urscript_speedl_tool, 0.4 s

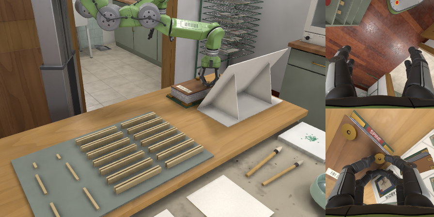R 240 569 1286, 0 100 1, 99 0 -14, 17, tips 18 -16 146, 18 17 146, -18 4 142, -18 -5 142. L -3 482 1803, 0 100 -1, -96 0 29, 126, tips 19 74 147, 18 -74 147, -18 -74 147, -18 74 147. Base. Camera 651, 1 49 87, 100 -2 0

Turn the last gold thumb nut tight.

speedl(in_tool([0.017, -0.039, 0.002, -0.01, 0.01, 2.22]), a=5) # right
rq_move(251) # right
set_thumb([0.000, 0.000, 0.000]) # right
set_index([0.000, 0.000, 0.000]) # right
set_middle([0.000, 0.000, 0.000]) # right
set_ring([0.000, 0.000, 0.000]) # right
speedl(in_tool([0.000, 0.000, 0.000, 0.00, 0.00, 0.00]), a=5) # left
rq_move(0) # left
set_thumb([0.000, 0.000, 0.000]) # left
set_index([0.000, 0.000, 0.000]) # left
set_middle([0.000, 0.000, 0.000]) # left
set_ring([0.000, 0.000, 0.000]) # left
set_base([0.000, 0.000, 0.000])
